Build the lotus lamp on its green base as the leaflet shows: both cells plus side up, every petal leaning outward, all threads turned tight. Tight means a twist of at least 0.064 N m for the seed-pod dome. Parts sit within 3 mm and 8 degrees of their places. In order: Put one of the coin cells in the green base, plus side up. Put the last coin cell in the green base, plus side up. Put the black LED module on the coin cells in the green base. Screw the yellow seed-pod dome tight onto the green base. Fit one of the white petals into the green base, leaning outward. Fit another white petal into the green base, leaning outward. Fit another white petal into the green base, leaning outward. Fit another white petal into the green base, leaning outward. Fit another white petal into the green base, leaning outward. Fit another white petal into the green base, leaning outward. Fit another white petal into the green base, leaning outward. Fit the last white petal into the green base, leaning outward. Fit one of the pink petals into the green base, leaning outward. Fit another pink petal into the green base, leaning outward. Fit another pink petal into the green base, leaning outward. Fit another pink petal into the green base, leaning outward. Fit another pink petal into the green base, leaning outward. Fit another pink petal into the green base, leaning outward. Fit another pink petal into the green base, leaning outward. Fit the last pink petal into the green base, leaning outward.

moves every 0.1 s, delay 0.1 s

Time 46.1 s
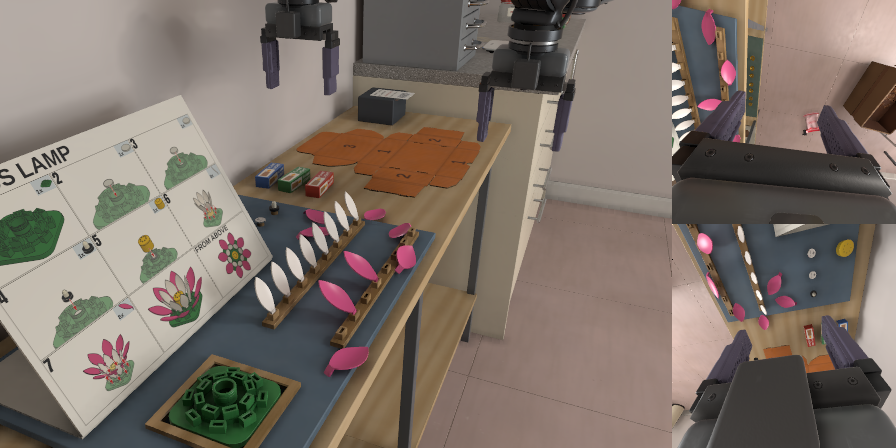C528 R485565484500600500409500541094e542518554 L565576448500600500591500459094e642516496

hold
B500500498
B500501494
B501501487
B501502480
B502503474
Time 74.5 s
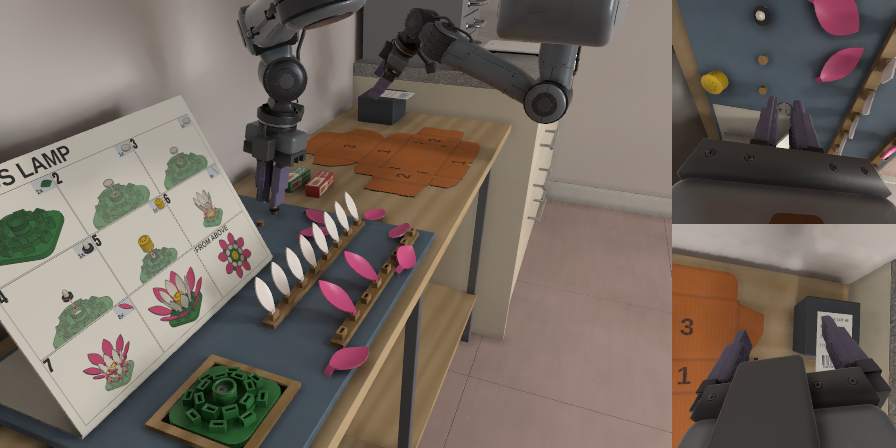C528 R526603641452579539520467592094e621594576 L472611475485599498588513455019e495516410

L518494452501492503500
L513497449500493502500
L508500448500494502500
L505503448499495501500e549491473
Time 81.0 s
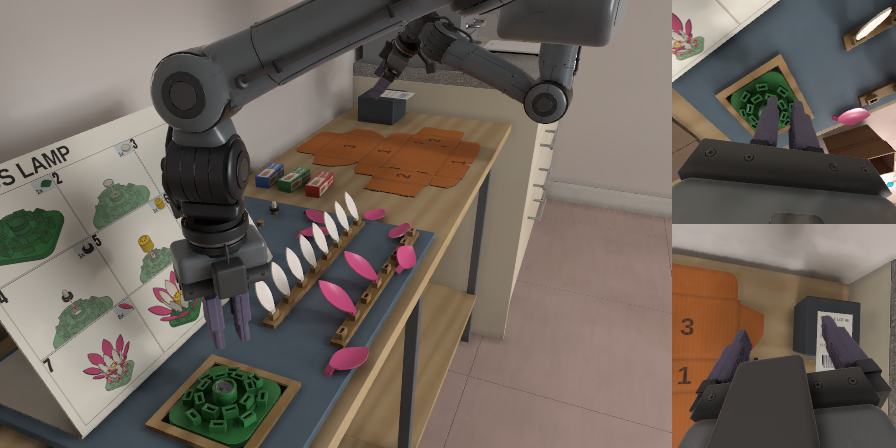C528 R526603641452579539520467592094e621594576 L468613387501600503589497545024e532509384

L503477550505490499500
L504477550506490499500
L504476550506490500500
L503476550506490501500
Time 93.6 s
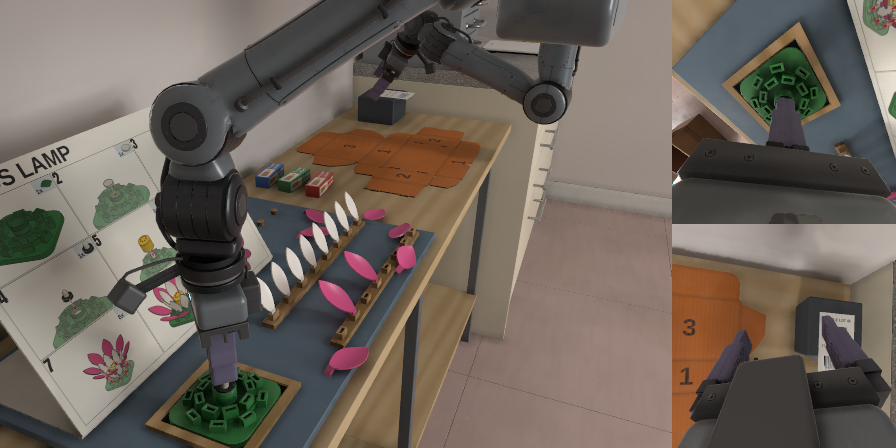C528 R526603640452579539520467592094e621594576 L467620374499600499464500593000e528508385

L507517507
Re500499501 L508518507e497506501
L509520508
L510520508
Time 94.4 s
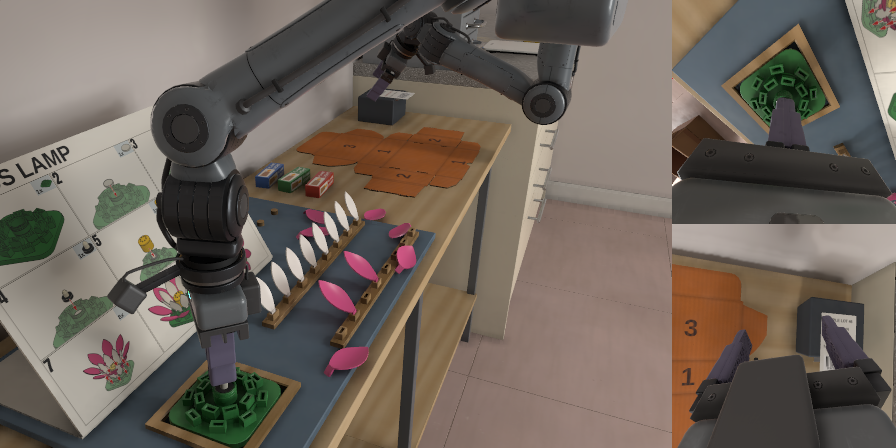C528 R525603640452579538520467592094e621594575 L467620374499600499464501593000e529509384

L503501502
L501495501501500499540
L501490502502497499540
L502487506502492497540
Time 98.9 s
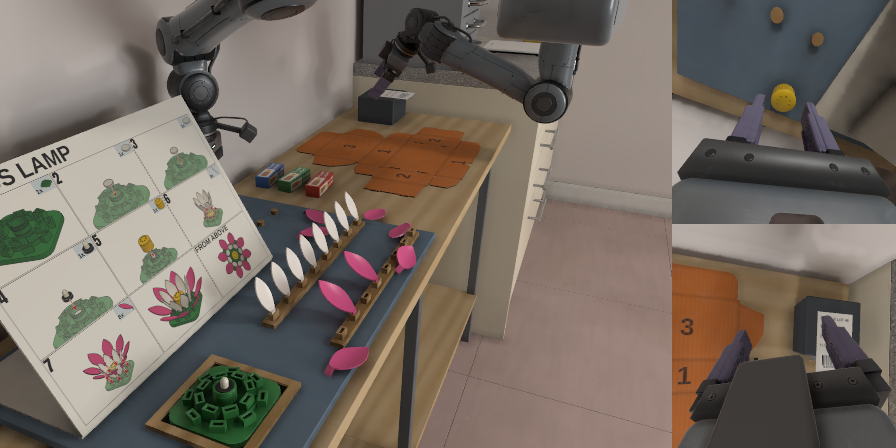C528 R526603641452579539520467592094e621594575 L440621487500600500484500401048e481518436

L500513501
L499511500
L500509499
L500505500
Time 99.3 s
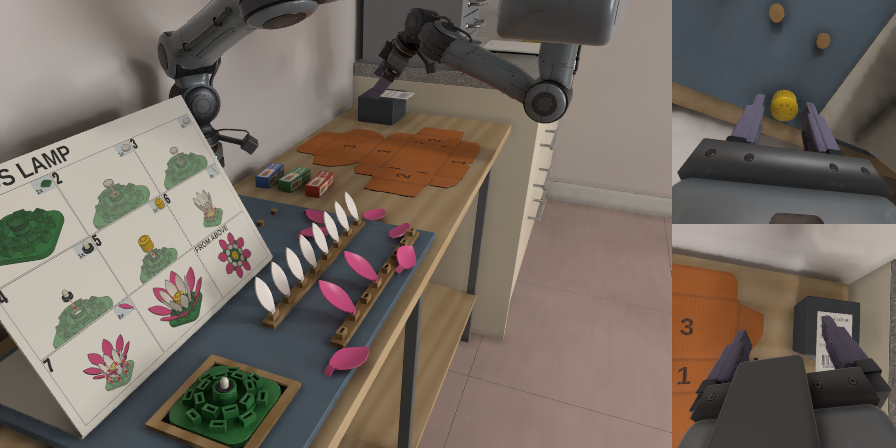C528 R526603641452579539520467592094e621594575 L440626487500600500484500401048e481521437

hold
hold
L500500500500500500482
hold
hold
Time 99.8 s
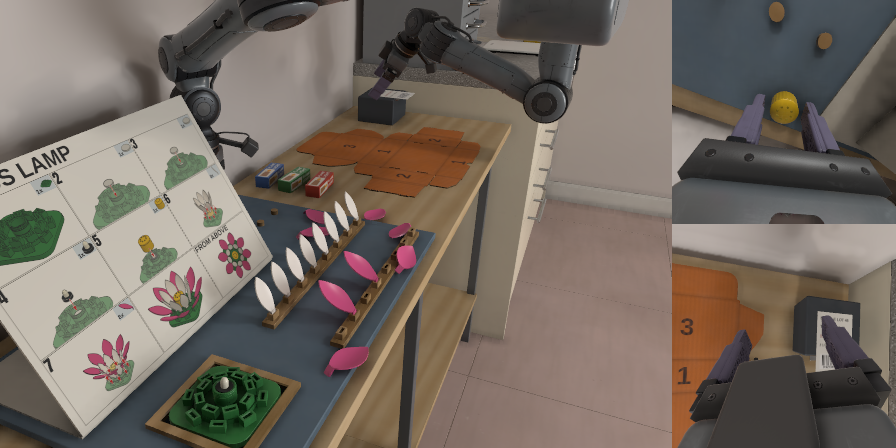C528 R526603641452579539520467592094e621594575 L440627487500600500484500401048e480521438

hold
hold
hold
L500499500
L500496500
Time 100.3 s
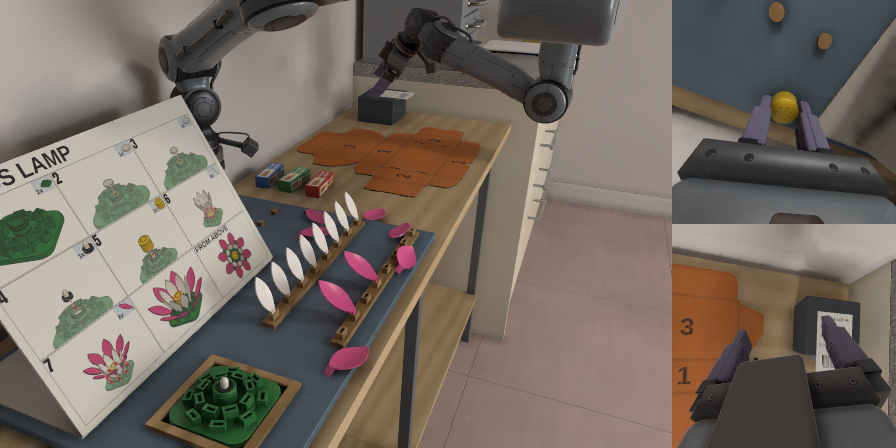C528 R526603641452579539520467592094e621594575 L440627487500600500484500401033e481521438

L500492500
L501488500
L505485502
L514484506501502500500
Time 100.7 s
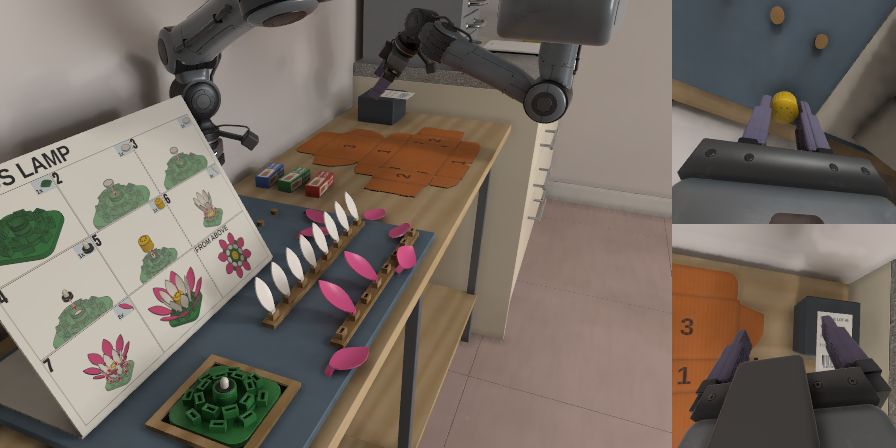C528 R526603641452579539520467592094e621594575 L440624487500600500484500401033e481520436

L524484510502504500500
L534481511502504500500
L541478511503504500500
L545477503505501500500e513490471
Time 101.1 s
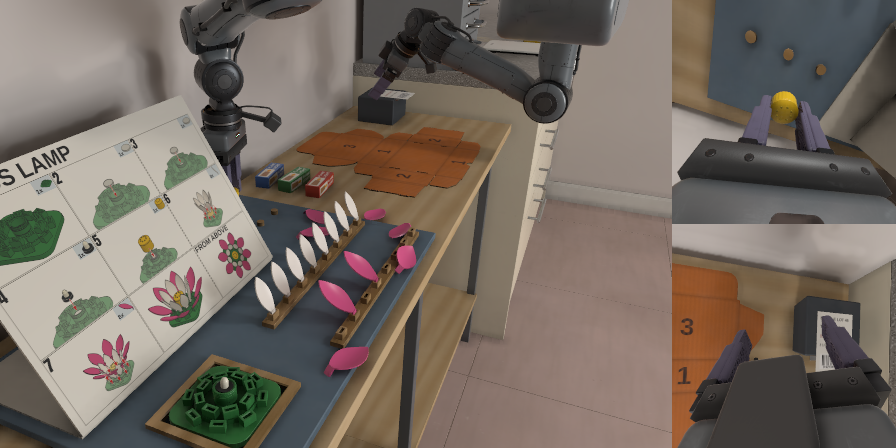C528 R526603641452579539520467592094e621594575 L452615491499600503479503402033e483517431

L545478492506497500500e519490463
L539481477506492500500
L532485465505489500500
L523489456504487501500
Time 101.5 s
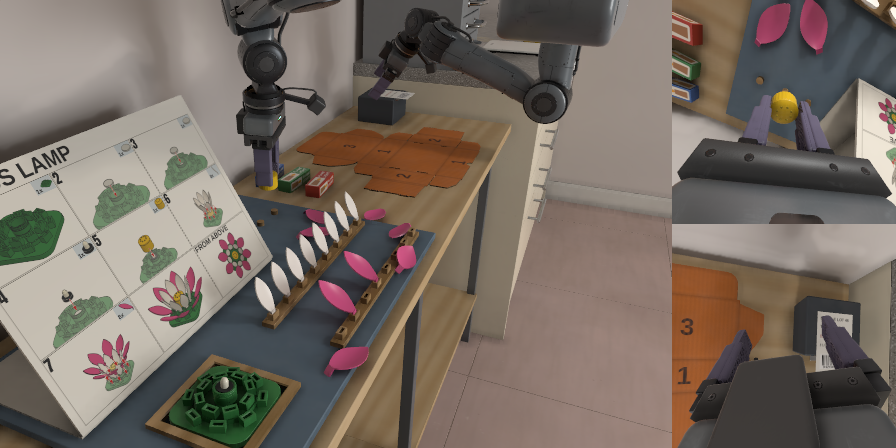C528 R526603641452579539520467592094e621594575 L470606485497599511486511402033e491513415

L516492451503485500500
L509494448502485500500
L504496447501485500500
L501497447500485499500
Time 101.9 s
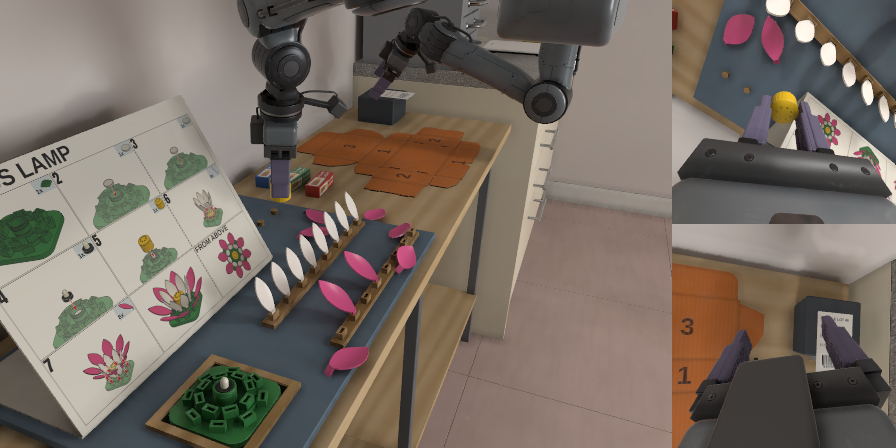C528 R526603641452579539520467592094e621594575 L476602464494599514508515401033e511512394

L499497447500485499500
L496498446499486499500e538499484
Re502500501 L495499446499486499500e533501487
L494499447498486498500e528500492
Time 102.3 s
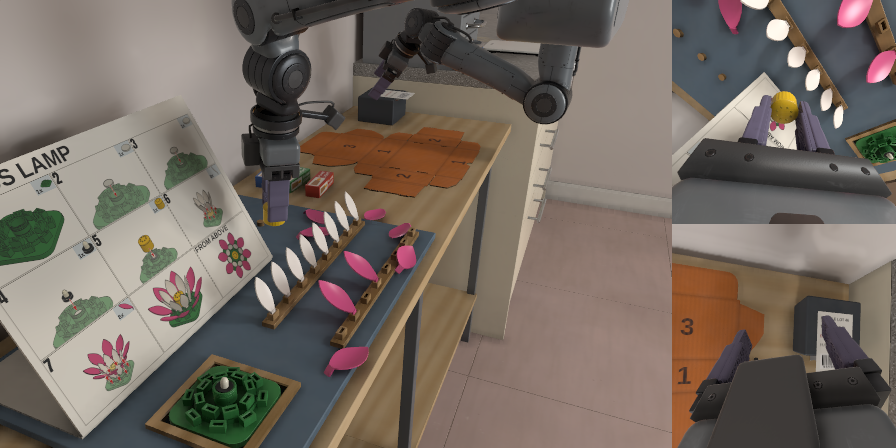C528 R526603641452579539520467592094e621594576 L476601443492599513527514405033e530510384

L493500447498486498500e520498494
L492501446498487498500e516498496
L492501446498487497500e509498497
L491502447497487497500e503499499
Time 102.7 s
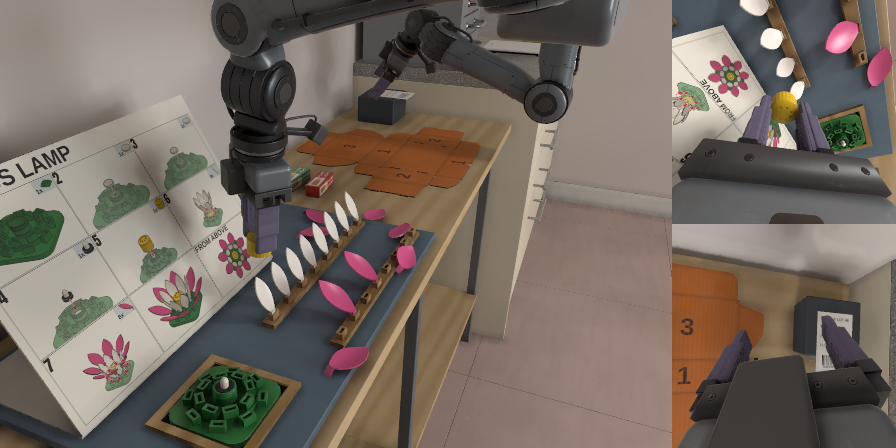C528 R526603641452579539520467592094e621594576 L473601420493599509547512412033e540510381

L490504448497487497500e497499499
L491506447497486496500e493500502
Re500500500 L491508448497486496500
L493512451497486497500
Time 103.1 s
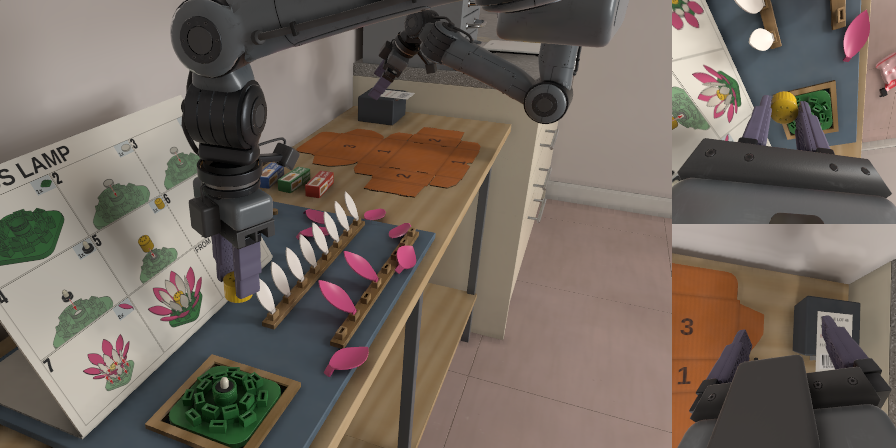C528 R526603641452579539520467592094e621594576 L469603393498600504566505425033e539509381

L495516454497486498500
L498520465498489499500
L499520477498492500500
L500516489498495501500
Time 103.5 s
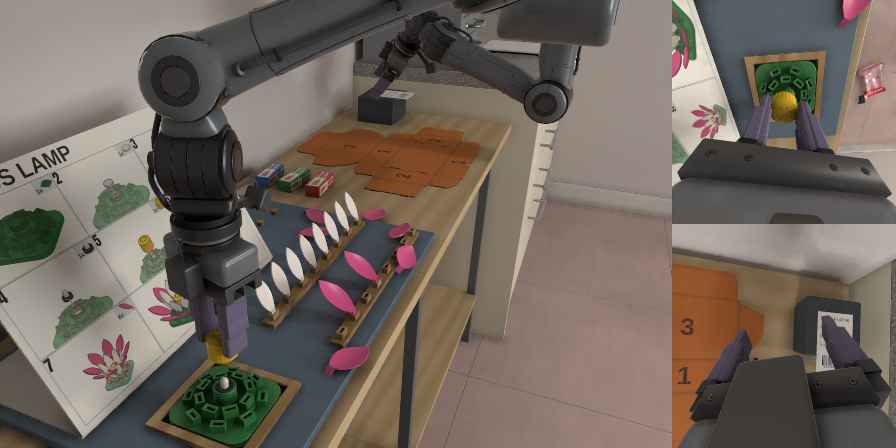C528 R526603641452579539520467592094e621594576 L467610377501600501578500438033e533509383

L500511497
L500505500500500500500
L500501500
hold
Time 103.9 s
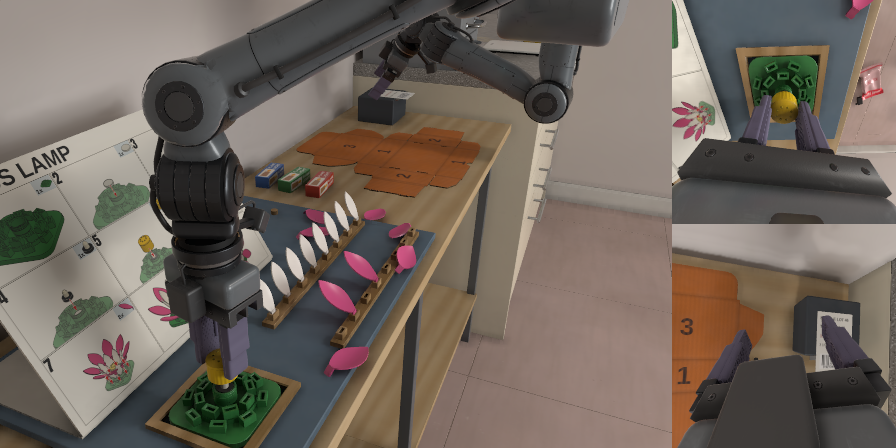C528 R526603641452579539520467592094e621594576 L467615374500600500581500441033e531510384

hold
L500503501
L500507501
L499508500
L500508500
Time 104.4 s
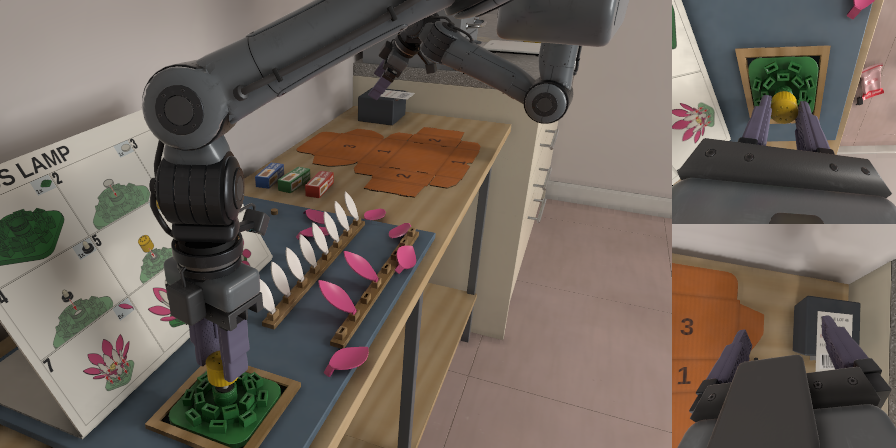C528 R526603641452579539520467592094e621594576 L467616374500600500581500441033e530510384

L500506500
L500504500
L501504501
L501503501500502500500
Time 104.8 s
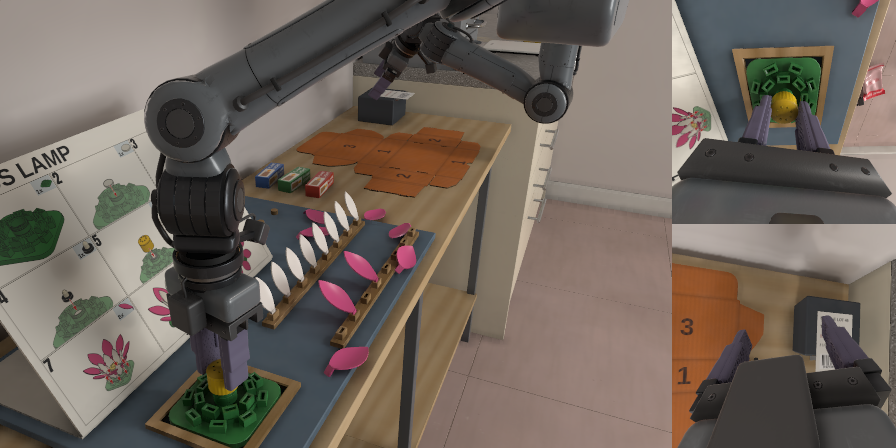C528 R526603641452579539520467592094e621594576 L467619374500600500581500441033e529510385

L500502500500513500500
L500500500500526500500
L500500500500539500500e500502500
L500500500500549500500
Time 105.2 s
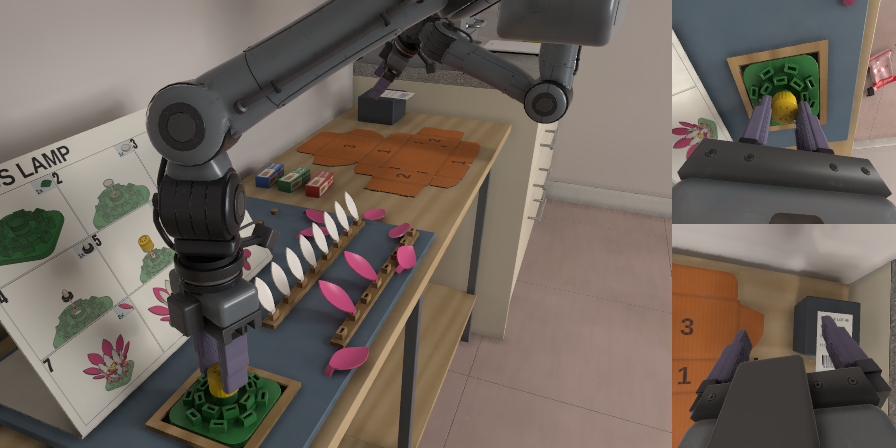C528 R526603641452579539520467592094e621594576 L467620374500600500567500426033e529510385

L500500500500554500500
L500500500500555500500
L500500500500555500500
L500500500500555500500
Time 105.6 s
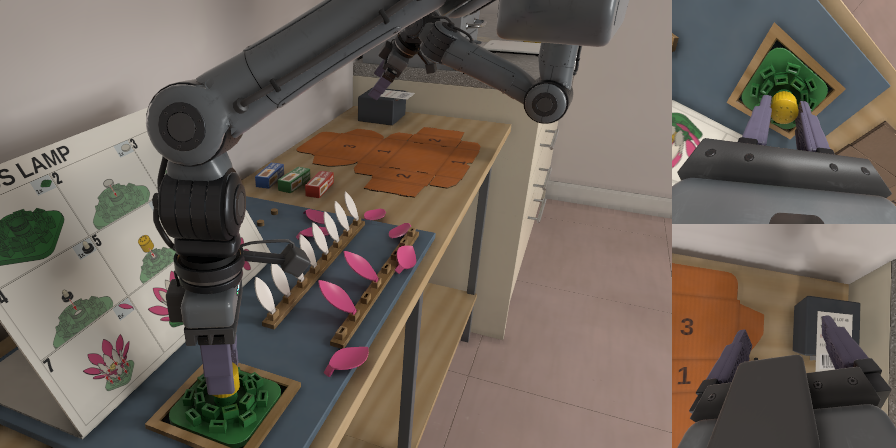C528 R526603641452579539520467592094e621594576 L467620374500600500496500400033e528509385

L500500500500555500500
L500500500500554500500
L500500500500554500500e499500500
L500500500500555500500
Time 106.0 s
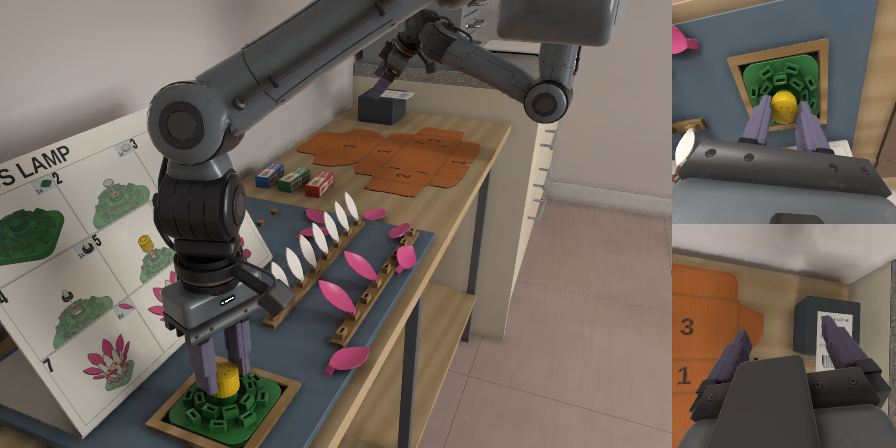C528 R526603641452579539520467592094e621594576 L467620374500600500423500436033e527508385

L500500500500555500500
L500500500500555500500
L500500500500555500500
L499500500500555500500
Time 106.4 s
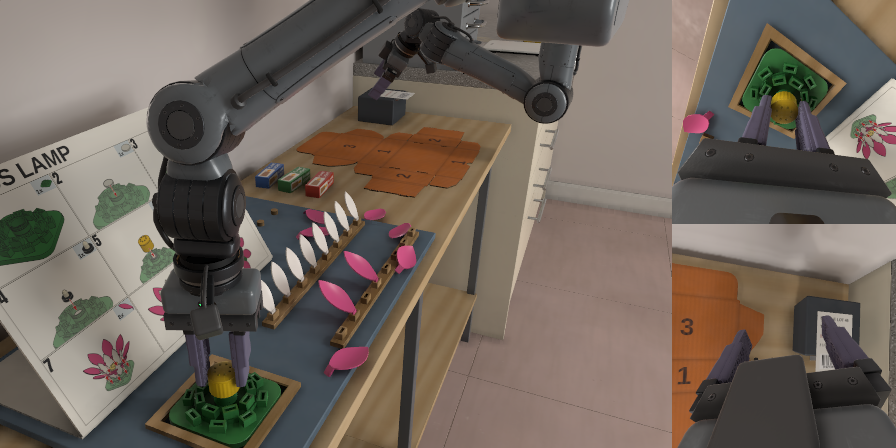C528 R526603641452579539520467592094e621594576 L467620374500600500401500514033e527507386

L499500500500555500500
L499500500500555500500e499500500
L500500500500554500500
L500500500500554500500
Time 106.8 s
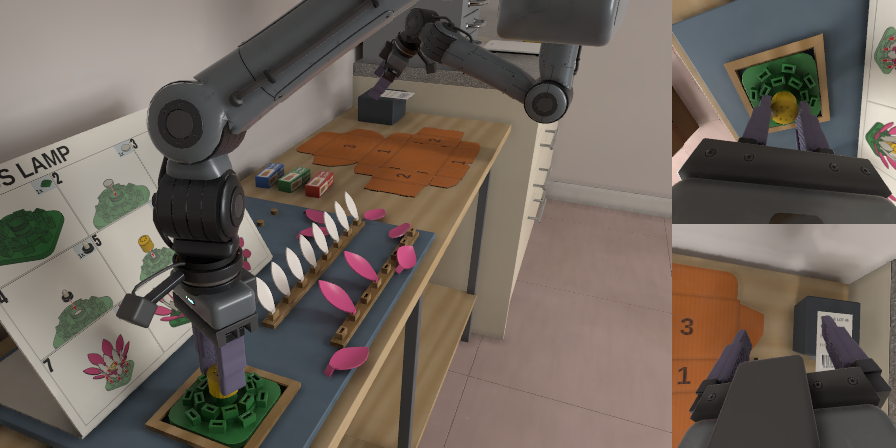C528 R526603641452579539520467592094e621594576 L467620374500600500443500582033e526506386

L500500500500555500500
L500500500500555500500
L500500501500555500500
L500500501500555500500e500500500
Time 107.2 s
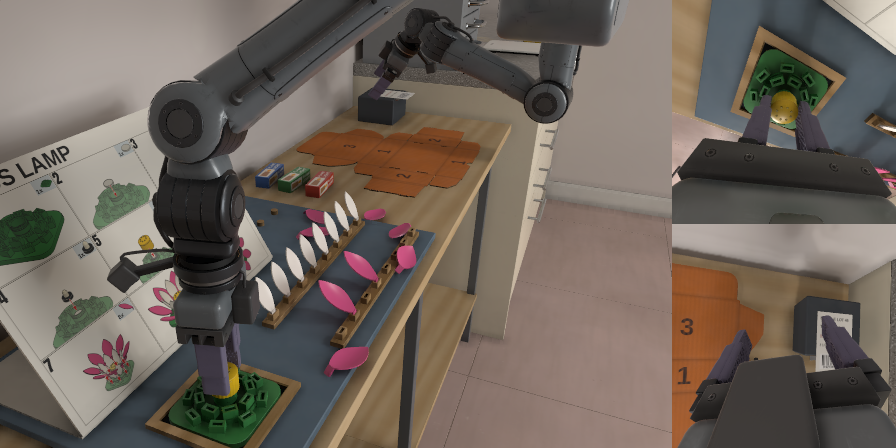C528 R526603641452579539520467592094e621594576 L467620374500600500523500597033e525505386

L500500501501555500500
L500500501501553500500
L500500500500544500500
L500500500500533500500
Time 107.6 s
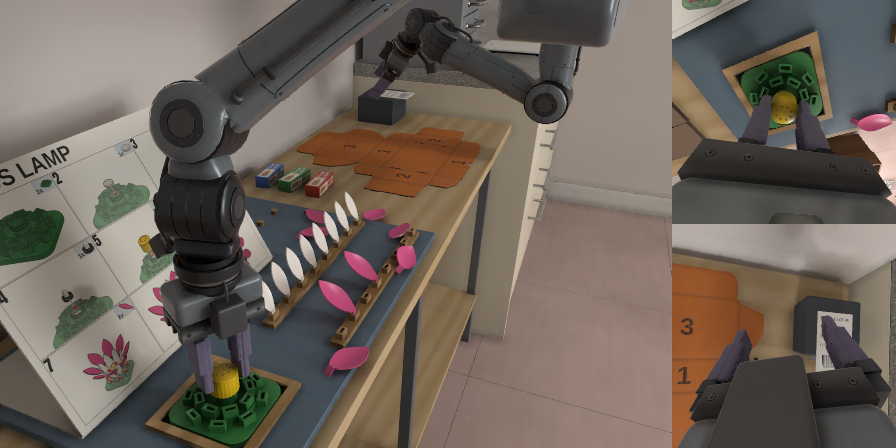C528 R526603641452579539520467592094e621594576 L467620374500600500587500550033e525504387

L500500500500518500500
L500500500500506500500
hold
hold
